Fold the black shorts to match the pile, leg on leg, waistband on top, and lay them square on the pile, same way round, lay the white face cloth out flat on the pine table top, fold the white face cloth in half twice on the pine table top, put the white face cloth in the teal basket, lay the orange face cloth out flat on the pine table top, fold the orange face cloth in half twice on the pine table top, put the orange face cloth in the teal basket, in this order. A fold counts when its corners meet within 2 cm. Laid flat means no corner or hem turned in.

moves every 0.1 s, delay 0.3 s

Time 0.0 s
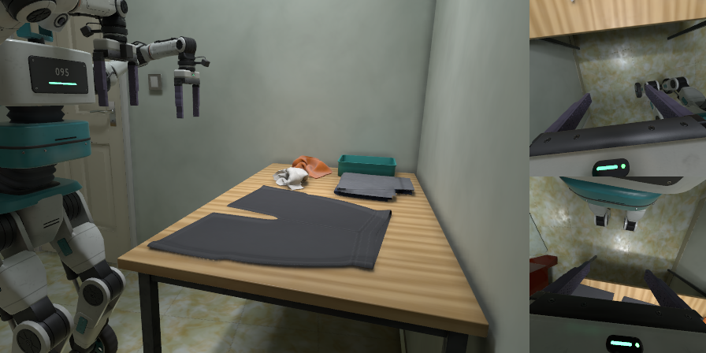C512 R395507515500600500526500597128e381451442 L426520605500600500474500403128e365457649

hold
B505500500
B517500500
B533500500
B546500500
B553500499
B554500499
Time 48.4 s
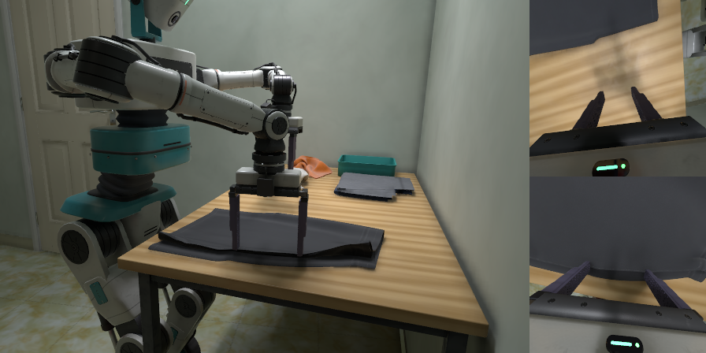C512 R503579425500600500598500481128e440490390 L514558524500600500409500542063e507480598

R496494481
R497490485
R497486489
R497484492
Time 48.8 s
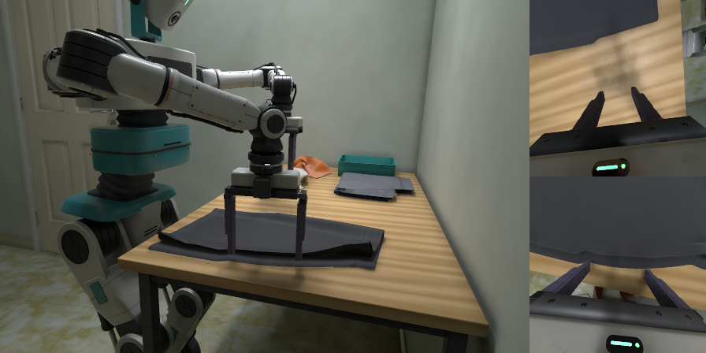C512 R502578417500600500598500481128e436488387 L514558524500600500409500542063e507480598

R499486495
R500490497
R499493498
hold
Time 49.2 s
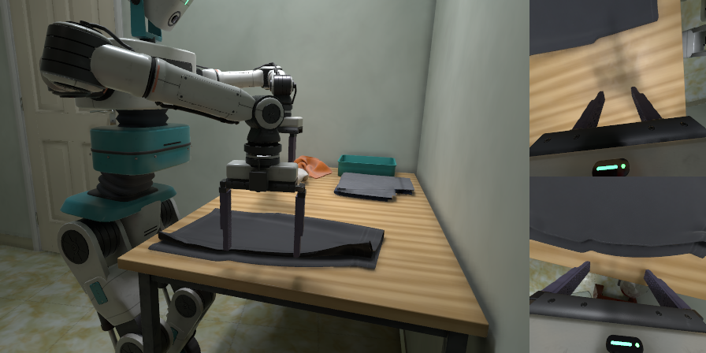C512 R500572412500600500598500481128e432486385 L514558524500600500409500542063e507480598

R500499500
hold
hold
R504498504500500499492
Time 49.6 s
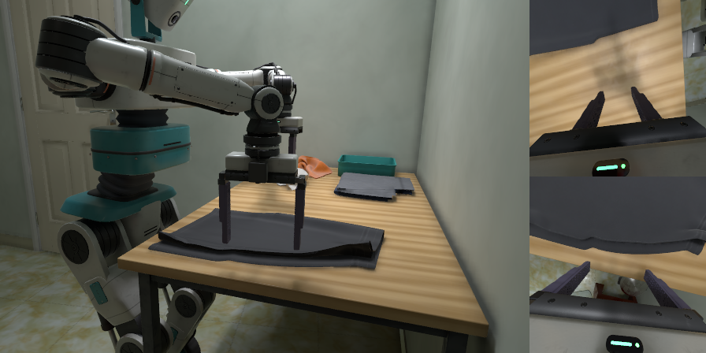C512 R500569411500600500598500481128e431485385 L514558524500600500409500542063e507480598

R509496508501501499474
R516493513501501497500
R522492517501501496460 L500500500
R528491521501501495460
R533491523501501494460
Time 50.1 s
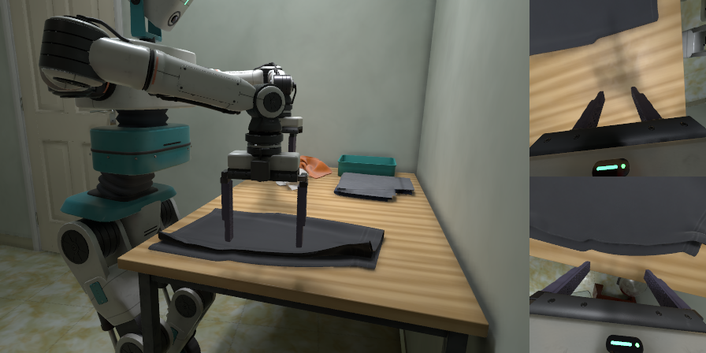C512 R502568412501600500598499480128e433484386 L514558524500600500409500542063e507480598

R535492523501502494463
R536494522502502494464
R538497521502502493500
R539500520502503492492
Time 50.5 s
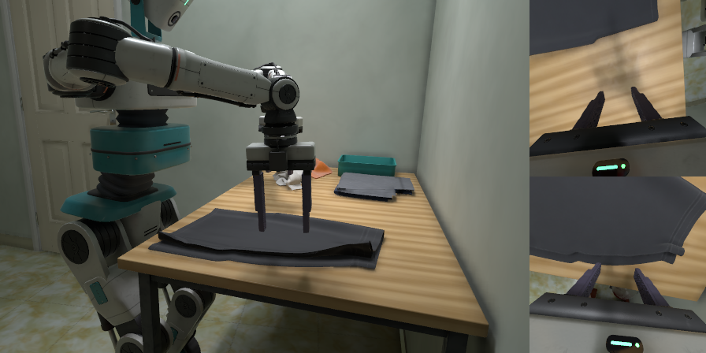C512 R514564421508600502597492479069e440484391 L514558524500600500409500542063e507480598

R539501520503504491500
R539502519503505490492
R540504517503506490500e515505518
R541505515503506490491
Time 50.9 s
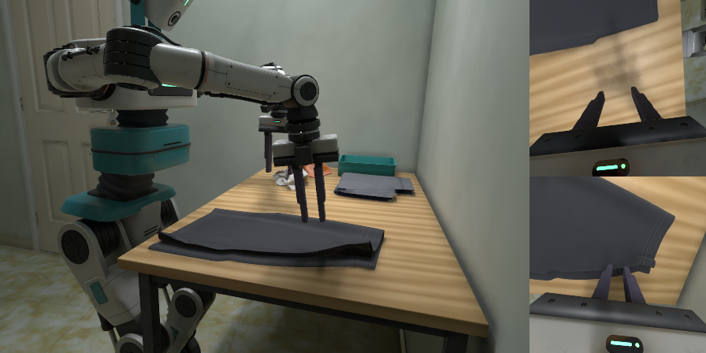C512 R530563430518598504595484475025e450485399 L514558524500600500409500542063e507480598

R540507511504506489500
R537511507504506489500
R529517502502504493500
R519522499
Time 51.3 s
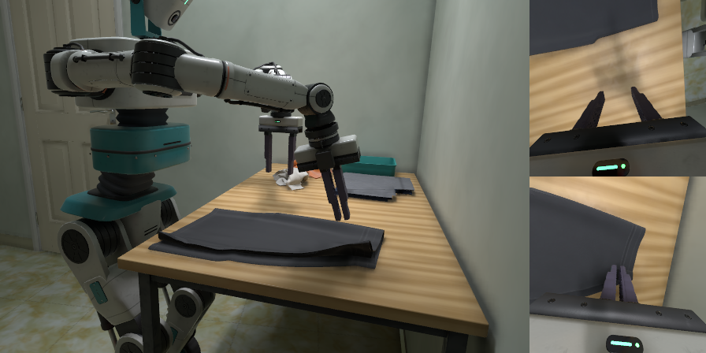C512 R548564438531595506590473466006e457488408 L514557524500600500409500543063e507480598

R510520498
R505515498
R502508496
R500505495500500499500
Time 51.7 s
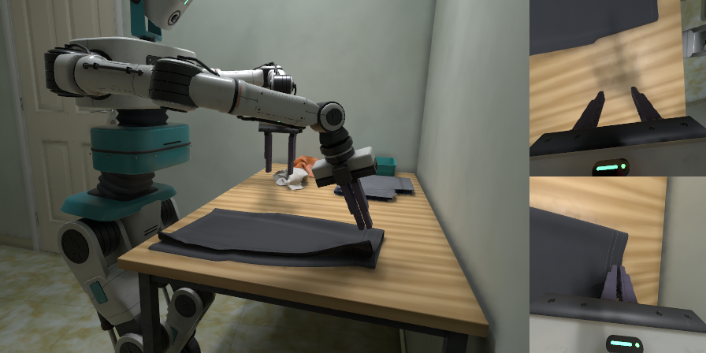C512 R560571439540591508585466460006e462495416 L514558524500600500409500542063e507480598

R498504492
R496505490
R495504487
R494504486
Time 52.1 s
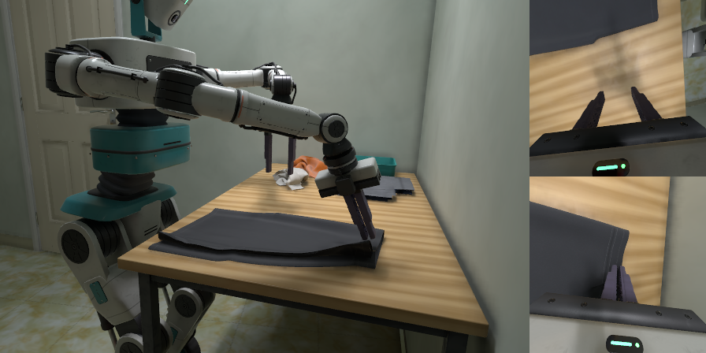C512 R562575438541591508585465460006e462498417 L514558524500600500409500542063e507480598

R494504485
R494503485
R494502484
R494501484
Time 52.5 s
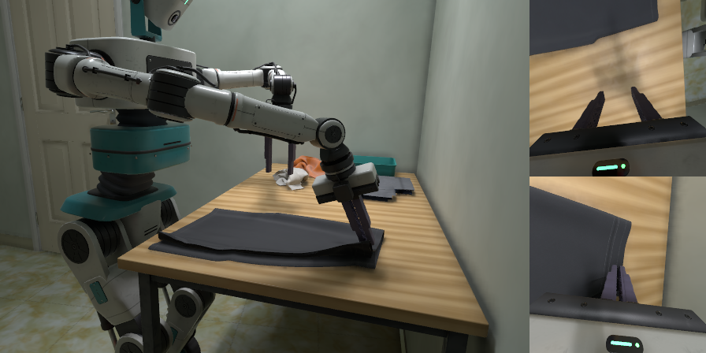C512 R560577433542591508584465460006e460499413 L514558524500600500409500542063e507480598

R494501486
R495500489
R497500491
R498500494
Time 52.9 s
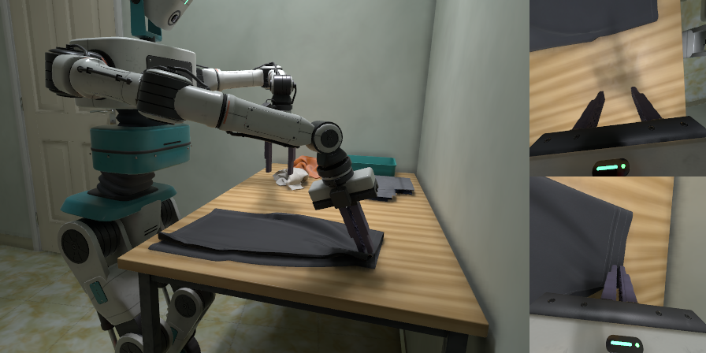C512 R557578426542591508584465460006e457499409 L514558524500600500409500542063e507480598

hold
hold
hold
R500501500
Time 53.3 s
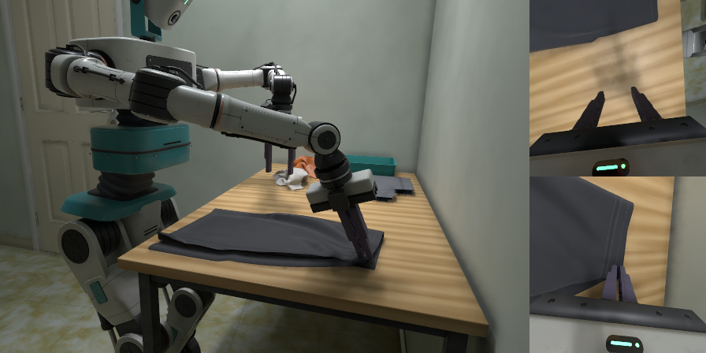C512 R555578422542591508585465460006e455499406 L514558524500600500409500542063e507480598

R500502500
R500503500
R500504500
R500504500
R500504500
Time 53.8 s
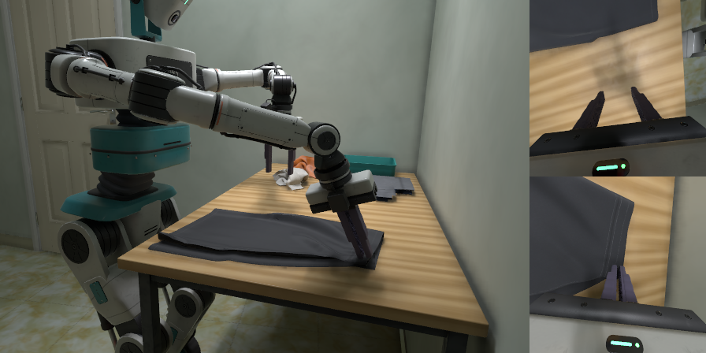C512 R555579422541591508585465460006e455500406 L514558524500600500409500542063e507480598

R500504500
R500504500
R500505500
R500506500
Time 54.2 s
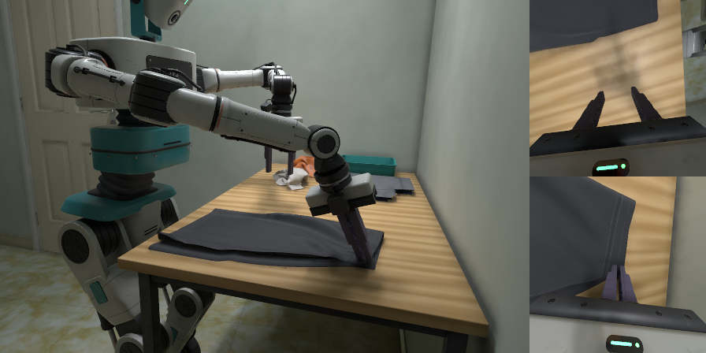C512 R555580422542591508584465460006e455500407 L514558524500600500409500542063e507480598

R500500500
hold
hold
R500501500
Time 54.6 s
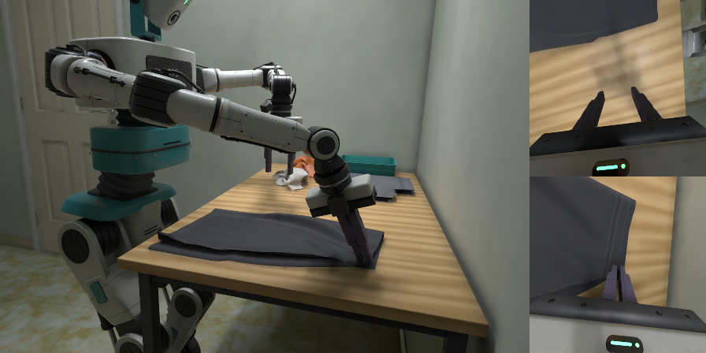C512 R555581422542591508584464460006e455501407 L513557524500600500409500543063e507480598

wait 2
R499496500
R499489499
R498479499
R493473500500500501500
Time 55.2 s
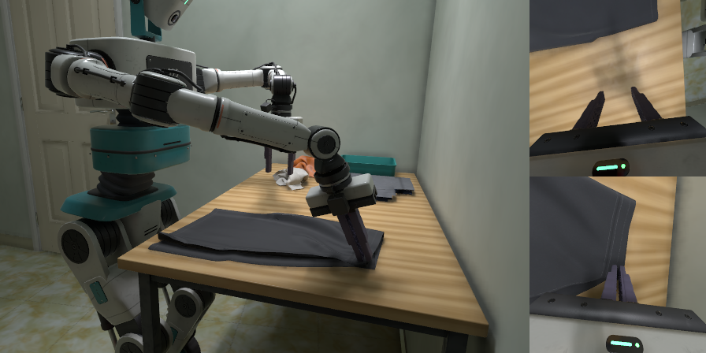C512 R555580422541591508584465460006e455501407 L514558524500600500409500542063e507480598

R480475502500500504500
R467481505501500506500
R460486507501500507500
R458490507501500506500
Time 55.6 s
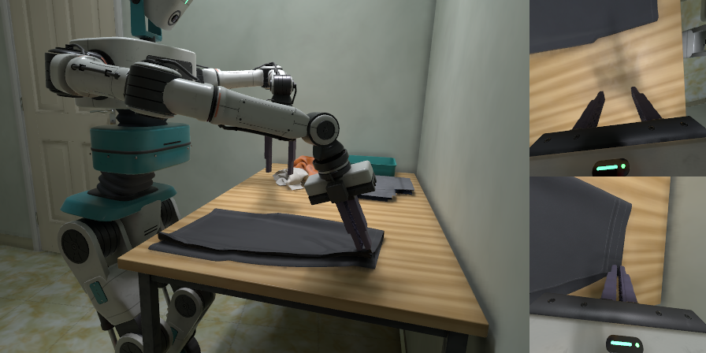C512 R554573422541591507585465460006e453496404 L514558524500600500409500542063e507480598

R458493508501500505500
R457495509501500505500
R457496509501500506500
R457497509501500506500
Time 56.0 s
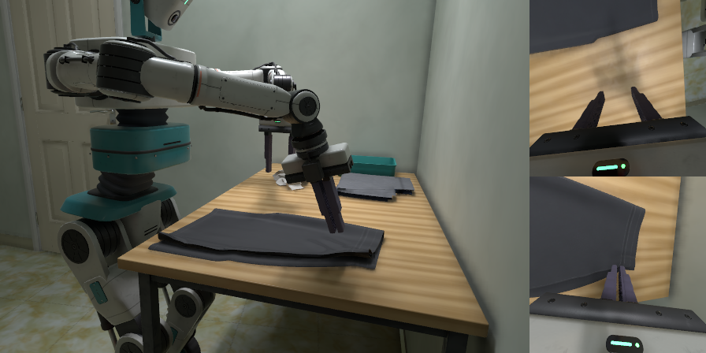C512 R538566425534594508587472459006e445490394 L514558524500600500409500542063e507480598

R457498510500500505500e480492487
R457498510500500505500e480491488
R457499510501500505500
R457500511501500506504
